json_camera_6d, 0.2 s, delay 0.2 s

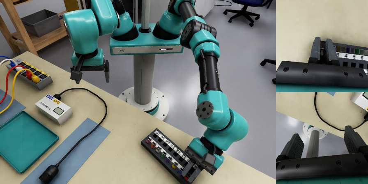R -162 -53 624, -1 69 73, -100 4 -5, 94. L 155 248 526, -54 83 15, -68 -53 50, 12. Camera 1412, 1 -69 -73
{"right": {"position": [-0.162, -0.053, 0.624], "rotation": [0.066, 0.727, -0.684, -0.998, 0.043, -0.051], "gripper": 0.094}, "left": {"position": [0.155, 0.248, 0.526], "rotation": [-0.491, -0.166, -0.855, -0.684, -0.535, 0.496], "gripper": 0.012}}

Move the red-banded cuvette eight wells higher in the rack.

{"right": {"position": [-0.162, -0.053, 0.624], "rotation": [0.066, 0.727, -0.684, -0.998, 0.043, -0.051], "gripper": 0.094}, "left": {"position": [0.159, 0.230, 0.510], "rotation": [-0.490, -0.177, -0.853, -0.684, -0.528, 0.503], "gripper": 0.000}}
